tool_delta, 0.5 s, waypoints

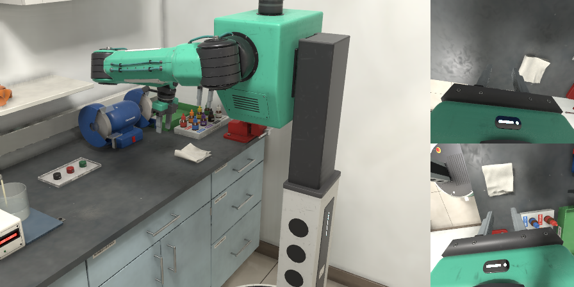R -45 622 1890, -11 98 -19, -85 0 53, 40. L -203 660 1700, -12 99 7, 54 1 84, 46. Base. Camera 832, 0 39 92, 100 -1 0

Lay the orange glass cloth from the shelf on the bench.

R500500500500500500500 L500499500500500500500 B519601501
